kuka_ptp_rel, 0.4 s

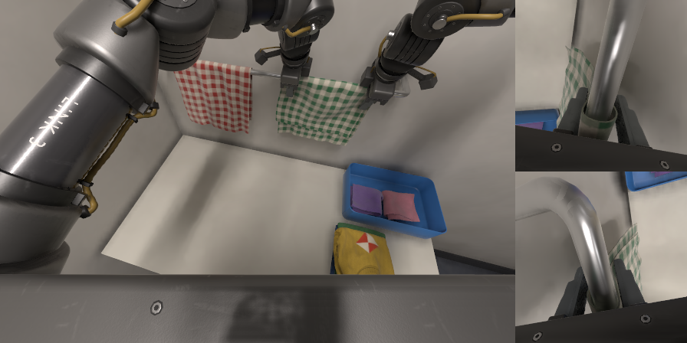R joints 124 35 -125 103 -66 -1 81, 613 -319 410, 41 -12 -90, -87 25 -43, 33. L joints 113 -20 -120 49 -60 20 61, 673 -105 413, 41 -11 -91, 87 -24 42, 34. Torso joints 854. Base. Head 0 56. Camera 121 0 758, 56 0 -83, 0 -100 0

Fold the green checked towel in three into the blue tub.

R: PTP_REL {A1 1.71, A2 0.14, A3 0.76, A4 0.52, A5 -1.44, A6 1.54, A7 0.21}
L: PTP_REL {A1 1.63, A2 0.50, A3 1.19, A4 1.24, A5 -1.14, A6 0.37, A7 0.25}
L: GRIP(33.1)
